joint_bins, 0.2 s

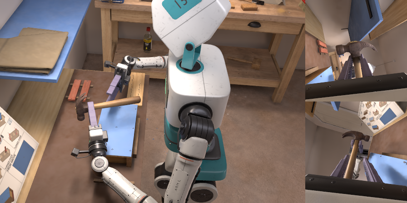R joints -1 47 -11 126 -59 46 16, 376 -65 1043, 23 97 -1, 12 -4 -99, 52. L joints 14 38 -32 110 143 -36 -6, 442 10 1053, 27 -93 26, -9 25 97, 24. Torso joints 370. Base. Camera 227 995 1974, -2 -75 -66, -100 -2 6

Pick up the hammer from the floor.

136 127 119 130 121 117 154 103 128 128 128 128 128 128 128 0 128 128 128 128
